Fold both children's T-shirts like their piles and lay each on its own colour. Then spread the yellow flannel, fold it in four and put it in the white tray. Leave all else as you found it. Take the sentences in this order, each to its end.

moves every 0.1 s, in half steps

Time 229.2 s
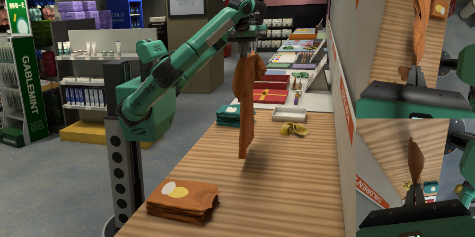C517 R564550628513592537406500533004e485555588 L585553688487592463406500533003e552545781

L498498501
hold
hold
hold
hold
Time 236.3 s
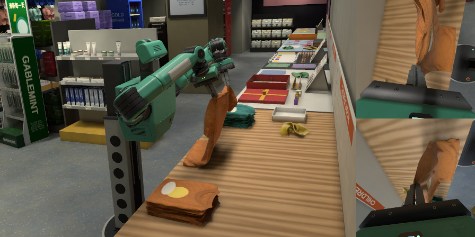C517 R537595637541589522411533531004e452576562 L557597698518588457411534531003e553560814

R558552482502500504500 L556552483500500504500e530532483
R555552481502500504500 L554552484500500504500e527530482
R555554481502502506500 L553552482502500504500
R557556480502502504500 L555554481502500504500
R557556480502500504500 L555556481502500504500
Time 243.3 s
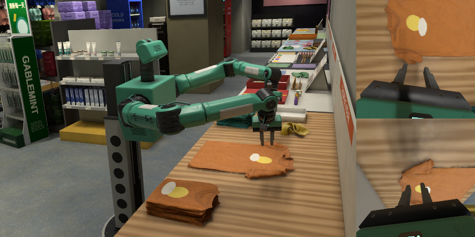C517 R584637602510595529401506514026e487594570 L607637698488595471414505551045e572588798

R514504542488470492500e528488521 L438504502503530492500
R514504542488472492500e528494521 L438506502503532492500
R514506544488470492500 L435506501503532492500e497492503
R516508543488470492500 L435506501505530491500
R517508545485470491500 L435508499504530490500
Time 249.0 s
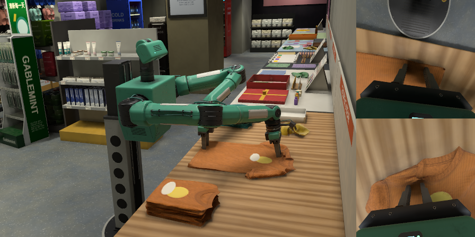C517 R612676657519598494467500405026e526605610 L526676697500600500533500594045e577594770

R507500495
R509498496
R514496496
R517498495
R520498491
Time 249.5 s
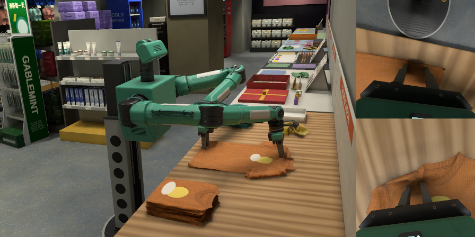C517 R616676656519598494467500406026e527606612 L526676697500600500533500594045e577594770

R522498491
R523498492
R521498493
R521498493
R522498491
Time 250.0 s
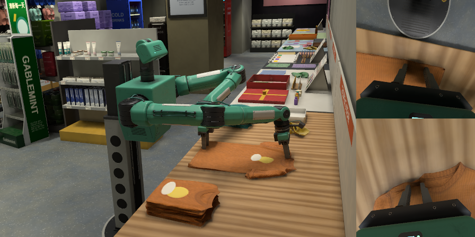C517 R622676654518598494467500405026e529608616 L526676697500600500533500594045e577594770

R522498491
R523498492
R523498492
R523498492
R521498493
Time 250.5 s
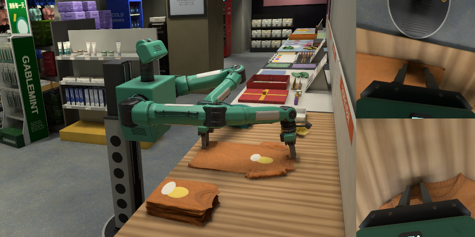C517 R629676651518598494467500405026e531610623 L526676697500600500533500594045e577594770

R519498494
R515498494
R509498496
R506496498
R504488498
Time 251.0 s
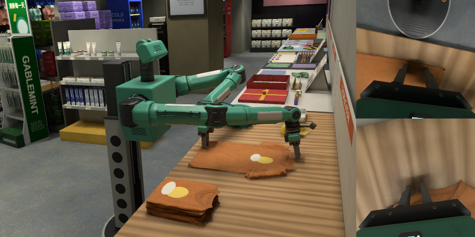C517 R633676650519598494467500405026e533611629 L526676697500600500533500594045e577594770

R504478498
R503466501
R500460504
R493462509
R487466514
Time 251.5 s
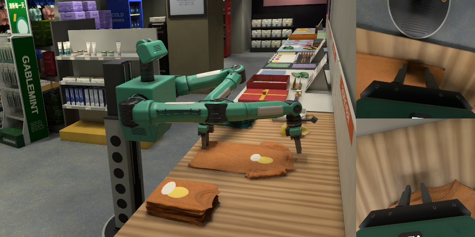C517 R634668651519598494467500405026e533607630 L526676697500600499533500594045e577594770

R477468518
R471472523 L498504501
R470480521
R475486517
R484494509
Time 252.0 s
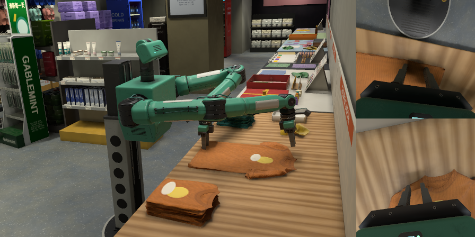C517 R628662656519598494467500405026e531602624 L526676697500600499533500594045e577594770

hold
hold
R495504504501500502519
R492512506
R490522507502500504500
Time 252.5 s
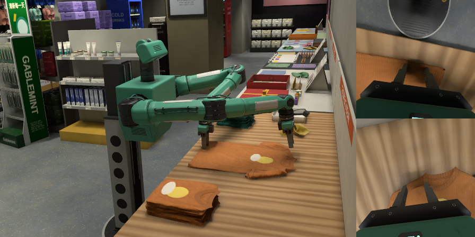C517 R626664657518598494467500406045e531602623 L526676697500600499533500594045e577594770

R488528507502500504500
R487532510502500506500
R487530510
R489528509502502504500
R488528507501502506500
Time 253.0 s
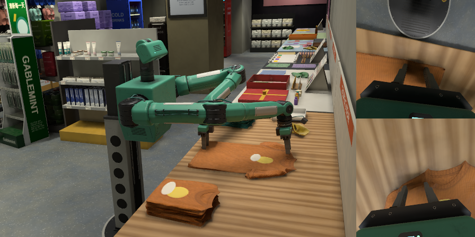C517 R624673660513599496466500406045e531607624 L526676697500600500533500594045e577594770

R490524507
R492516506501500502500
R494508502
R496502500
hold
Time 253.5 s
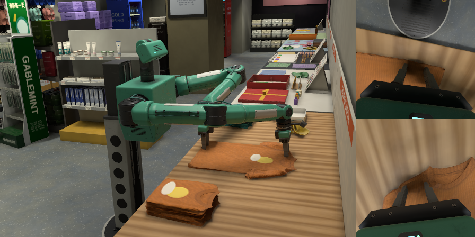C517 R622676661511599496466500406045e532609624 L526676697500600500533500594045e577594770

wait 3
R498500501
R498504501
R499506498
R499504498
R498504501
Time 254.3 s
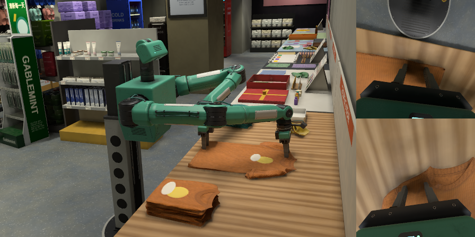C517 R623677660511599496466500406045e532610624 L526676697500600500533500594045e577594770

R498506501
hold
hold
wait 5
R498506501500500500490 L498504501503500501490
hold
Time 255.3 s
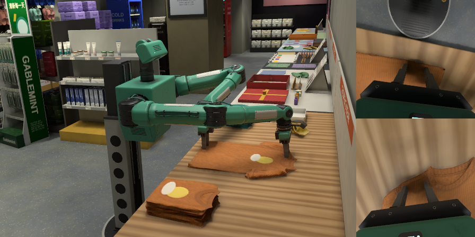C517 R623677661512599496466500406045e532610625 L526676697500600500533500594045e577594770

R497504499500500500496 L498504501500500500500
L498504501500500500497
R497506499
hold
hold
hold
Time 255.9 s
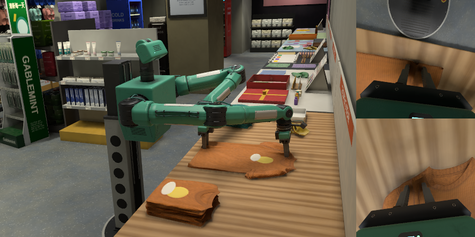C517 R623677661512599496466500406034e532610624 L526676698500600500533500594032e577594770

R497504499500500500490 L498504501500500500490
hold
R497506499498500501497
hold
hold
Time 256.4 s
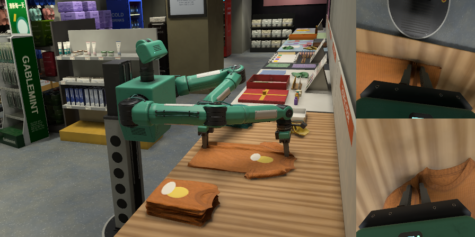C517 R623677661511599496466500406021e532610625 L526676698500600500533500594023e577594770

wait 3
R498506501500500500503
R498504501500500500490 L499504498500500500490
hold
R497506499 L498504501
hold
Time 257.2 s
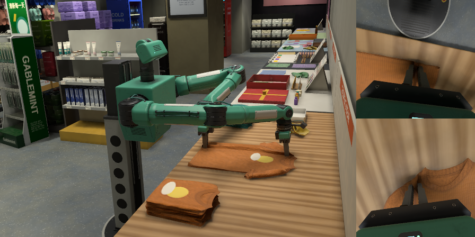C517 R623677661511599496467500406012e532610625 L526676697500600500533500594013e577594770

hold
hold
hold
hold
R497506499500500500494 L498504501500500500493
R497504499500500500494 L498504501500500500493
hold
R497506499
hold
hold
hold
R497504499
hold
R497506499
hold
hold
hold
R497504499
hold
R497506499
hold
hold
hold
R497504499
hold
R497506499
hold
hold
hold
hold
R497504499
hold
R497506499
hold
hold
hold
R497504499
hold
R497506499
hold
hold
hold
hold
R497504499
hold
R497506499
hold
hold
hold
R497504499
hold
R497506499
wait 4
R497498497 L497498497
R495492493 L495490493
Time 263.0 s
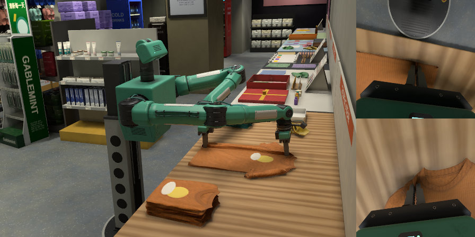C517 R623677661511599496467500406005e532610624 L526676697500600500533500594005e577594770

R495482487 L495480489502500499500
R493470483 L492470486
R491460480 L490464481
R490456476 L487458475
R488454472 L488456471
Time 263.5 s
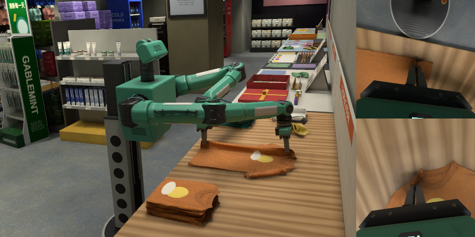C517 R621670656511599496467500406005e530605620 L524668693500600500533500594004e575590765

R488452471 L487454469
R487452469 L487454469
R487454469 L487454469
R486454467 L486454467e488472472
R485454465 L485456465
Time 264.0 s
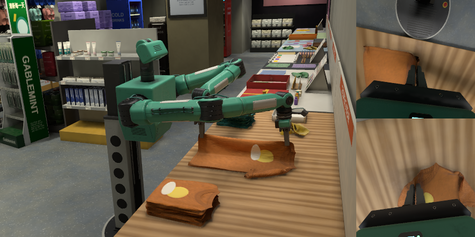C517 R618657647511599496467500406005e526599612 L521656684500600501533499594004e573582758

R485454465 L487456464
R487454464 L487456464
R487456464 L485458465
R485458465 L484458463
R484458463 L484460463
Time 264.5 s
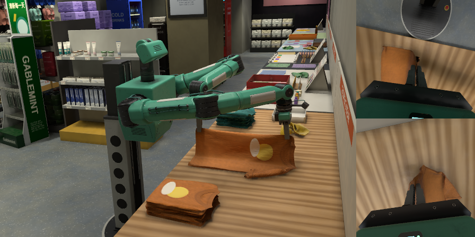C517 R615645637512599496467500406005e522593605 L517644674500600501533499594004e569576749

R484458461 L484460461
R485458461 L485460461
R485460459 L485462459e481482467
R484464461 L484464461e480482467
R484464463 L484466463e480484469
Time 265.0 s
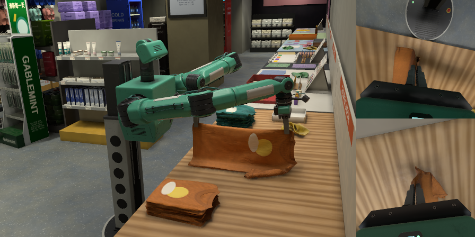C517 R611635626511599496467500406005e516588599 L513634663500600501533499594004e563571740

R487470469 L487472469
R489476474 L489476474
R492482482 L492482482
R493486488 L495488487
L496494495
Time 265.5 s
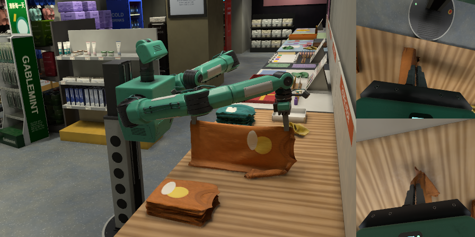C517 R609630619511599496467500406005e513586596 L511628656500600501533499594004e560569734

R498496501
hold
hold
hold
hold
hold
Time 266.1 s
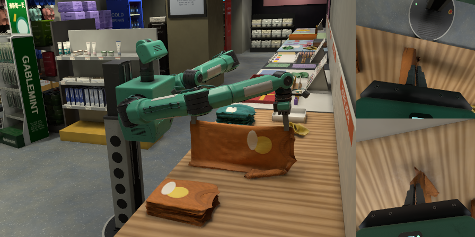C517 R609629619511599496467500406005e513586596 L511628656500600501533499594004e560569734

R497498503 L498500505
hold
hold
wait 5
R501500506 L501500506
R500504511498500501500 L502504510
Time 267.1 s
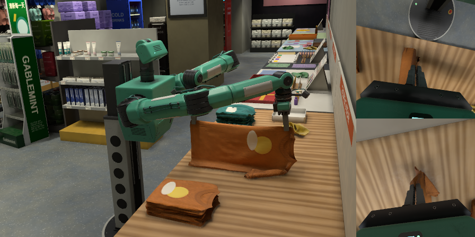C517 R609630619511599496467500406005e513586596 L511629656500600501533499594004e560569734

R503508516 L503508516498500501500
R504512520498500501500 L504512520496500502500
R506516525498500501500 L506516524496500502500
R507520527496498500500 L507520527496500502500
R507522532496500500500 L509524531496500502500
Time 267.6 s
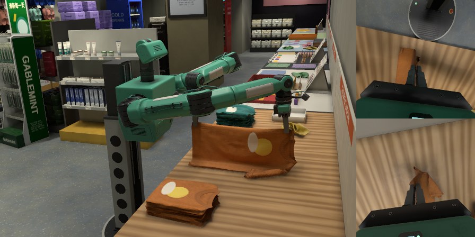C517 R611635625511599493467497406005e516588599 L513633662499600498533502594004e563571739

R509524535496500500500 L510526533494500501500
R509528537496500500500 L510528535494500501500
R509528537496500502500 L511528537494500502500
R509528537496500502500 L509528537494502502500
R510528535496500500500 L510528535494502502500
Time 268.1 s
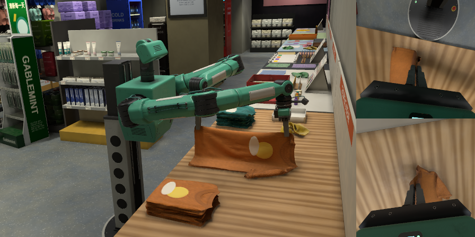C517 R613642634510599490467494406005e521591605 L516641670497600493533508594004e569577750

R509530535496500500500 L510530535494500502500
R509530535496500500500 L510530535e516520543
R510528535496498500500 L510528533496500502500e514518542
R509528535496500500500 L508530534494500502500e512522545
R508530534496500500500 L509532535493500503500
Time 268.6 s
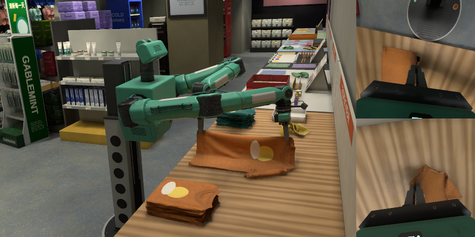C517 R617651644510599486467490406005e526594613 L519650680495599487533514593004e573582761

R510530535496500500500 L510530535494500501500
R510530533496500500500 L510530533494500501500
R508530534496500502500 L509530531494500502500
R508530534496500502500 L510530533494500502500
R510530533496500500500 L508532534494500502500
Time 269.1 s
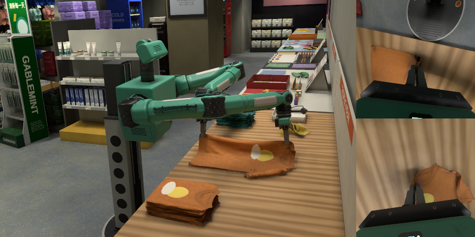C517 R620660653509598482467486407005e530599622 L522659689493598481533520592004e576590774

R510532533496500500500 L508532534493500503500
R509530531496500500500 L509532531494500502500
R509530531496500500500 L509530531494500501500
R506530530 L508530529494500501500
R505528528497498499500 L507528527494500502500
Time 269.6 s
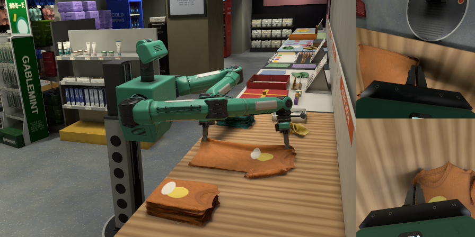C517 R623669661508597479467482407005e534604633 L525668698491597475532526591004e576598788

R506524524496498500500 L508524523496500502500
R505518517 L503520518496500502500
R503516516 L502516514e496512526
R500510511 L502510510497500499500e496506521
R499506507497500499500 L501508508e496506517
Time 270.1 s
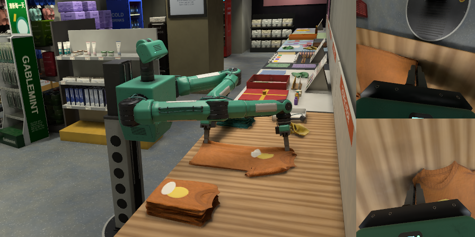C517 R624674666508597477468480407005e535608640 L527673702490596472532529590004e575603797

hold
R498500501500500500500 L498500501500500500500
R497498499
hold
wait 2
R497498497 L498498496
